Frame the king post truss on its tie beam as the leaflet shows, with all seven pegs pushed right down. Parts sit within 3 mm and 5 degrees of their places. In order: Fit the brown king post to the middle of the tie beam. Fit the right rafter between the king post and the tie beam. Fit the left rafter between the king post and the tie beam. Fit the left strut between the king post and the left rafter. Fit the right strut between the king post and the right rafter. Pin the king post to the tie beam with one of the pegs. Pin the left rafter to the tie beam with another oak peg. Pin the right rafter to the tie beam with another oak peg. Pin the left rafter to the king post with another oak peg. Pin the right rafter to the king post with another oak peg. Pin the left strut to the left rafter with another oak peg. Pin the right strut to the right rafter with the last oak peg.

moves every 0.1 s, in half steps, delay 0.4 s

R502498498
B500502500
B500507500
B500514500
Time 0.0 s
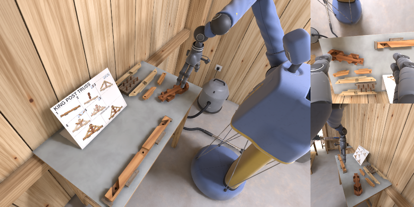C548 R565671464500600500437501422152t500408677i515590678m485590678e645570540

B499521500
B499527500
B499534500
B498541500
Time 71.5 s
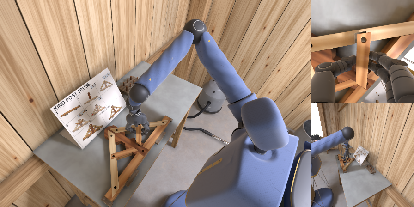C548 R497735405513599502599487504023t500477675i515522678m485523678e558607473

R492500497
R494500497500500502500
R496502498499500506500t500528488i500475490
R500504498501500512500
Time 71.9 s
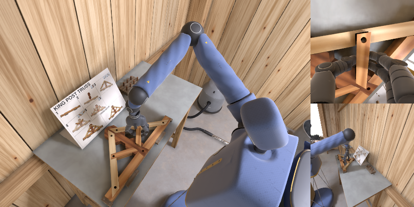C548 R497740405513599502599487504023t500477675i515522678m485523678e556610473

R502508498500500516500
R506508499499500514500
R506508497499500510500
R506510497e505504507
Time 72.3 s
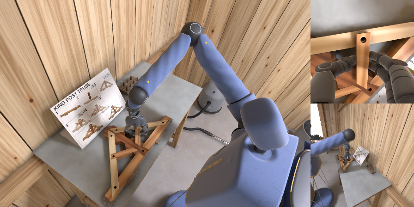C548 R495741405512599501599488504023t500477675i515523678m485523678e556611474

R502510496502500502500
R502504496
hold
hold
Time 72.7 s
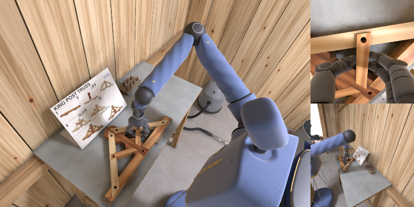C548 R496744405501600501600499505023t500477676i515522678m485523678e560613478

Rt500522491i500481493m500482493
Rt500508497i500494498m500494498
Rt500499500i500501500m500501500
Rt500498500i500502500m500502500
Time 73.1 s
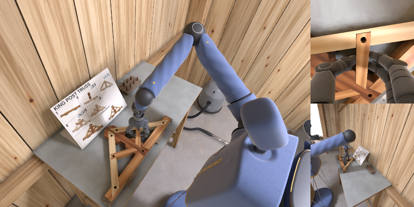C548 R496745405501600501600499505023t500476676i515522678m485523678e560612478

Rt500497500i500503500m500503500
Rt500497500i500504500m500504500
Rt500496500i500505500m500504500
hold
Rm500502500
hold
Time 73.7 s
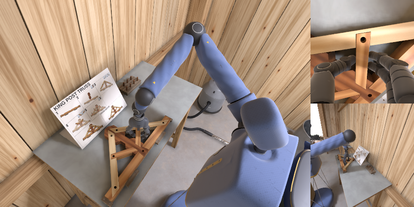C548 R496745405501600501600499505028t500473676i515524678m485525678e560612478

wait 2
R500486496
R500470498
R500446502
R499432512t500503500i500496500m500496500
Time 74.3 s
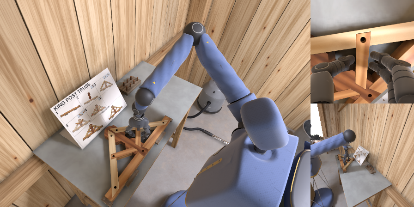C548 R496745405501600502600499505037t500469676i515529678m485529678e560612478

R494428546500504500500t500511500i500489500m500489500
R488438581500508500500t500507499i500494499m500495499e564476528
R483460609498510500500t500501500i500498500m500498500e565488534
R482480619500510500500t500501500i500499500m500499500
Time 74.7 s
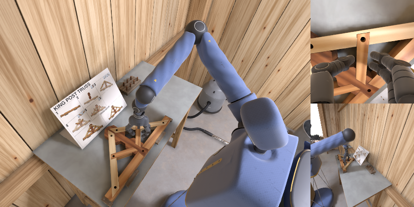C548 R496739405501600502600499505038t500469676i515529678m485529678e562609478

R478492622500510500500t500512496i500490497m500490497
R475494618502508500500t500502500i500497500m500498500
R471496618502508500500t500501500i500498500m500499500e524512520
R469496618502510500500t500509497i500492498m500493498e517510516
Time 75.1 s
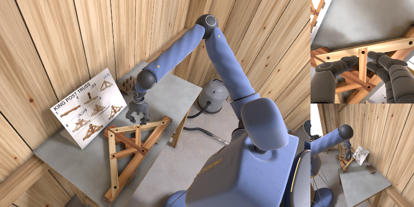C548 R494726421501600501600499500023t500476676i515522678m485523677e575603483

R463494617502510502500t500500502i500500501m500500501e507512511
R457496612502508502500t500504499i500496499m500496499
R453496612504508500500t500494503i500505502m500504502
R449496608504510500500
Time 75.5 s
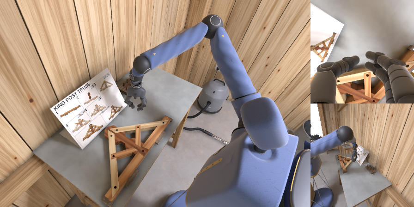C548 R489726444501600500600499495014t500482674i515517677m485518677e583606489

R451498596502508502500
R458500582502506502500
R465504567504506502500e467516491
R473508550504504500500
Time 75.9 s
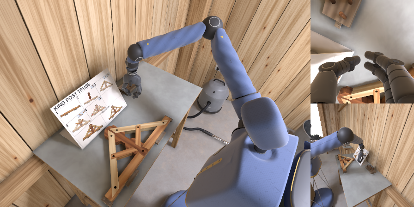C548 R480725473501600499599499487009t500484675i515515677m485516677e583608490

R481510530
R489510515
R496506504
hold
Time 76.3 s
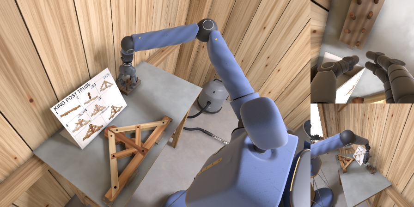C548 R470726493500600499598499481016t500480676i515518678m485519678e577612489

R500498496
hold
R500500496
R500506496
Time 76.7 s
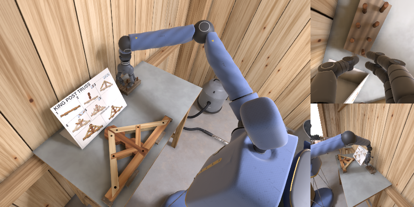C548 R468728498501600500598499481016t500480676i515518678m485519678e574614488

R502516498
R502524498
R502528496t500504500i500496500m500496500
R500524496t500505500i500495500
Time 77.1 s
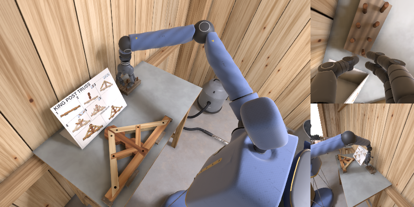C548 R467728498500600500598500481016t500480676i515518678m485519678e574614489

R500516496t500505500i500495500m500495500
R500506496t500505500i500495500m500495500
Rt500505500i500495500m500495500
Rt500499500i500499500m500495500
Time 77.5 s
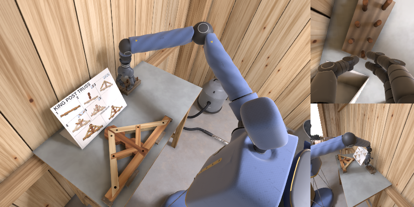C548 R468734498501600500598499481015t500481677i515518678m485518678e574617490

Rt500499500i500500499m500495500
R500498498t500503499i500497499m500500499
Rt500507498i500495499m500499499
Rt500509497i500493498m500497498
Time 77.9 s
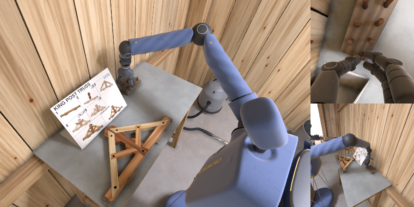C548 R468736498500600500598500481004t500486677i515514679m485512678e573618490

Rt500509497i500491497
R500496496
R500484496t500507497i500490496
R500468496
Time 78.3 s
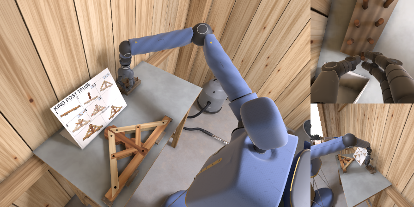C548 R468736498500600500598500481002t500487677i515514679m485509677e573618490

R501442494
R503426486
R513422453e515458485
R526438414e521458488
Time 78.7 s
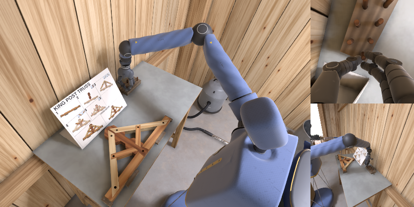C548 R468735498500600500598500481000t500489676i515514679m485506676e573618490

R533458389e521470494
R536480379e514482497
R534494375500500498500
R534496373
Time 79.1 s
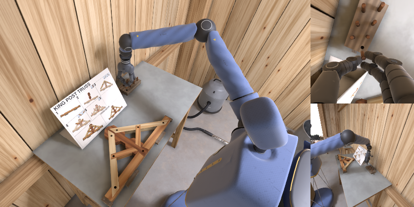C548 R469722494500600500598500481000t500489676i515514679m485506676e577610488

R537498371
R537498371e491492489
R537498371500500498500
R536496373
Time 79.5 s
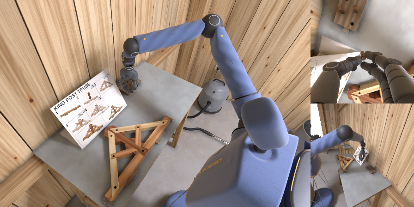C548 R475716473500600501598500481000t500489676i515514679m485506676e581604487

R537498371
R536498373498500498500e468494477
R537498371e465490468
R537498371e459492466
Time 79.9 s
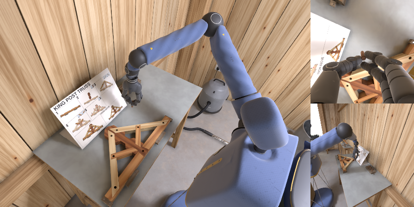C548 R484716443500600503598500481000t500489676i515514679m485506676e580601484

R536498373498500498500e455494464
R536496377e454494459
R533500385500500498500
R528502398
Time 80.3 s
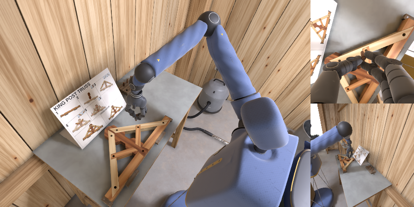C548 R491716419501600503598500481000t500489676i515514679m485506676e573598478

R522506414
R518508433
R512512457
R506512475
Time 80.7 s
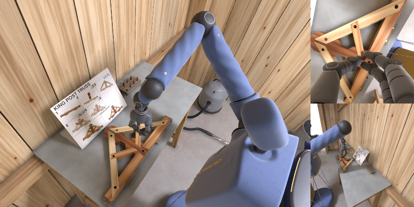C548 R499716394501600504598500481000t500489676i515514679m485506676e564595468

R503508486
Rt500505498i500489496
hold
R500498498
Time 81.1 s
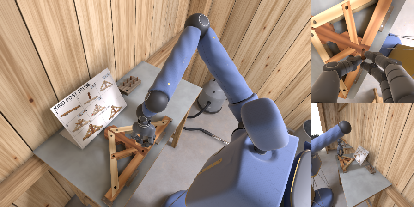C548 R504718377502600504598499480000t500489676i515514679m485506676e556596461

hold
hold
R500500498
hold
hold
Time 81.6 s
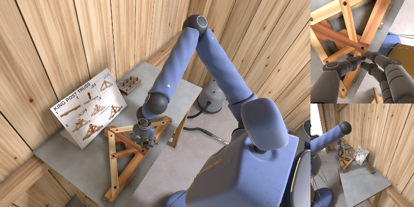C548 R504719375502600503598499481000t500489676i515514679m485506676e555597461

R502498496
hold
hold
R498514500498500496500e494510501
R496532502499500492500
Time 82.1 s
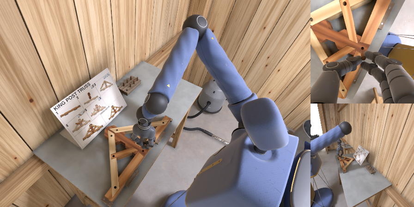C548 R504719376502600503598499481000t500489676i515514679m485506676e555597461

R498538502499500494500
R500534500
R502530498
R502524496
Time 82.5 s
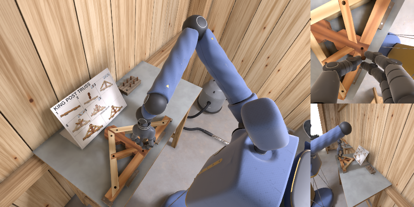C548 R504720376503600503598498480000t500489676i515514679m485506676e554597461

R500524496
R500528496
R500532496
R502530498
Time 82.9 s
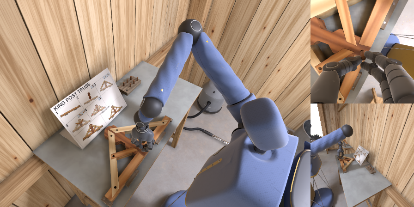C548 R504728376506600502598495480000t500489676i515514679m485506676e550603462

R502522498
R500514496e496508502
R500506496
hold
